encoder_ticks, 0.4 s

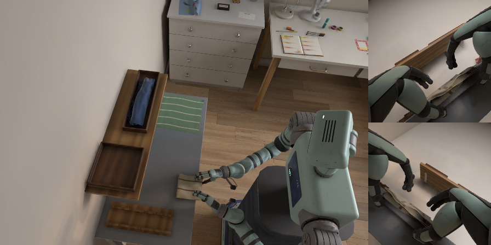R joints -1 17 -35 102 -103 -23 130, 447 -73 809, 79 33 -52, 52 8 85, 52, tips 13 7 105, 18 72 105, 3 72 105. L joints 11 19 -50 98 -82 -40 123, 450 8 810, 77 -36 -52, -52 10 -85, 52, tips 13 -7 105, 18 -71 105, 3 -71 105. Torso joints 245. Base. Camera 517 456 2111, 3 -55 -83, -99 -11 4
2039,2245,1655,3213,876,1783,3532,52,13,7,105,18,72,105,3,72,105,2177,2268,1475,3161,1121,1595,3451,52,13,-7,105,18,-71,105,3,-71,105,245,0,0,2048

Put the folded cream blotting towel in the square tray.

2056,2241,1662,3199,884,1791,3527,52,13,7,105,18,72,105,3,72,105,2192,2264,1483,3146,1125,1603,3454,52,13,-7,105,18,-71,106,3,-71,105,245,0,0,2048
